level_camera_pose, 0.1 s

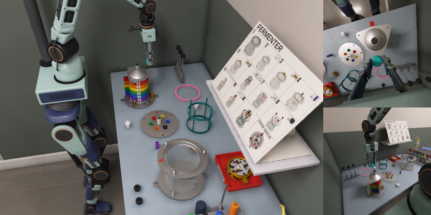R -65 803 1273, 2 100 -1, -21 1 98, 34. Base. Camera 1065, 0 67 75, 100 0 0
R484701568502600499479501598034 B500500500

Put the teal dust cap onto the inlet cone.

R472698567500600499479501598000
